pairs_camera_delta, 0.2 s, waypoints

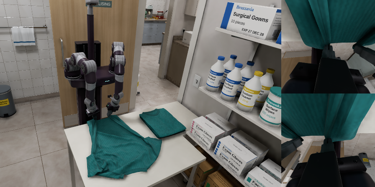R -381 200 1602, -2 63 78, -86 38 -33, 2. L -273 180 1661, -43 74 51, -81 -6 -59, 3. Base. Camera 1815, 10 -87 -48

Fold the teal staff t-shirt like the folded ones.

R: position x=+0 y=+0 z=+0 rotation rx=-0.4 ry=+0.0 rz=-0.1 grip=+21 | L: position x=-1 y=+1 z=-1 rotation rx=+0.1 ry=+0.0 rz=+0.0 grip=+21 | base forward=+0 left=+0 turn_left=+0.0
